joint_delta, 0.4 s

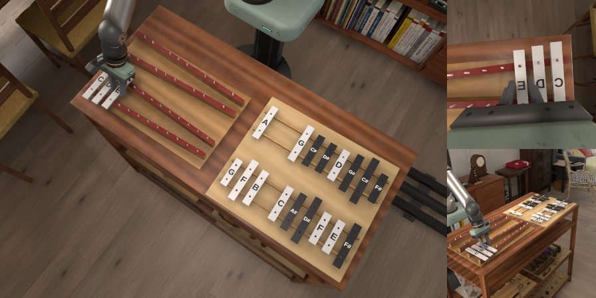R joints 31 41 23 95 -20 29 -1, 652 -135 913, 33 1 -94, 3 -100 0, 29. Torso joints 521. Base. Camera 900 503 1942, -26 -21 -94, -59 81 -2

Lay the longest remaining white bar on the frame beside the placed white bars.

R502491504499504511498500
